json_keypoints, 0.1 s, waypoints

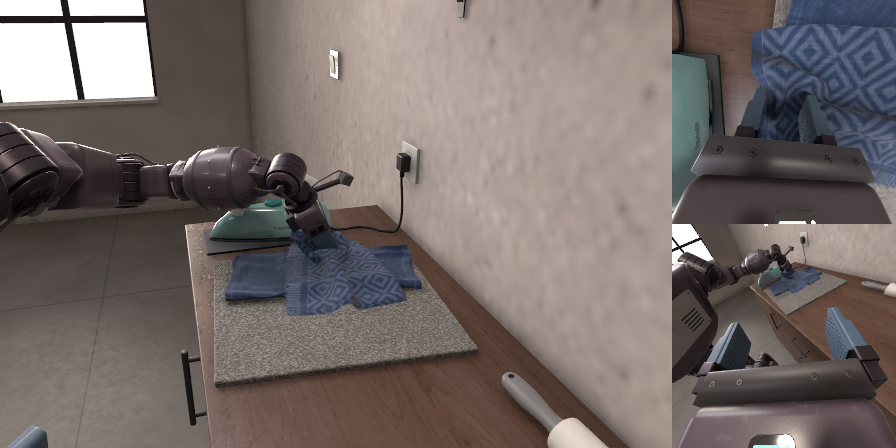R 537 -61 1164, -25 97 -7, 97 24 -8, 94. L 328 745 922, 26 42 -87, 64 -75 -16, 42. Camera 832 -159 1395, -43 81 -39, 88 47 1
{"right": {"points": [567.0, -177.2, 1172.2, 482.1, -75.0, 1168.8, 592.3, -47.4, 1159.6]}, "left": {"points": [296.4, 695.1, 1026.8, 347.7, 721.7, 917.2, 307.7, 768.2, 927.4]}}

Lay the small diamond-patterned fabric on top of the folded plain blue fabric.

{"right": {"points": [567.1, -176.9, 1173.3, 481.7, -75.3, 1169.5, 591.7, -47.0, 1160.3]}, "left": {"points": [295.6, 694.8, 1028.8, 347.2, 721.1, 919.2, 307.3, 767.9, 929.3]}}
